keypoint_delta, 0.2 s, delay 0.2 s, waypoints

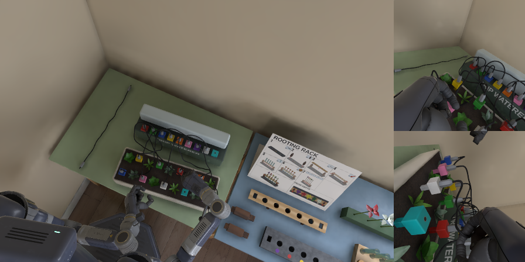R 82 1325 291, 0 74 67, -92 -26 29, 0, tips 16 44 107, 19 52 108, 7 45 62, -10 43 56, -22 42 51. L -99 1266 203, 61 61 51, 67 -4 -74, 10, tips 17 -29 106, 17 -65 108, 7 -44 74, -10 -41 65, -21 -39 59. Base. Camera 1477, 8 93 36, 100 -8 0

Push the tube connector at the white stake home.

R500500500t508527476i507473475m500499501r500500499l501499501 L456464626491536440510534442t499500500i500501500m500500499r500500500l500500500 B500500500
